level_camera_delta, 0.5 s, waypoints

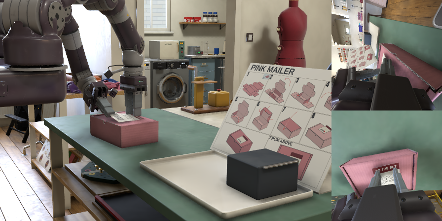R -109 263 1417, 0 100 -1, 60 -1 -80, 36. L -188 264 1399, 52 45 -72, -26 89 38, 0. Base. Camera 357, 0 18 98, 100 0 0

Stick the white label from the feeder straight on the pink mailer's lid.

R500515500501501499500 L500500500 B500500500
